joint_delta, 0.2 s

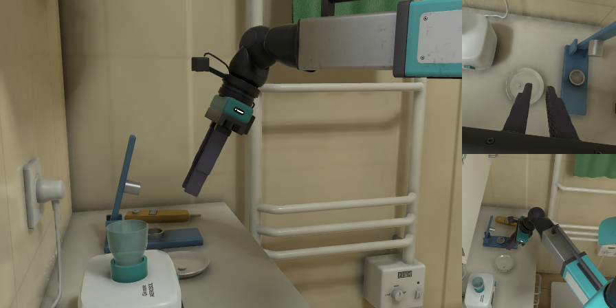R joints -79 91 136 23 -75 122, 89 733 140, -32 33 -89, 72 69 0, 24. Torso joints 671. Camera -536 272 331, 84 51 -17, 52 -85 0

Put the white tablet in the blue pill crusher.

R483466472495536503497
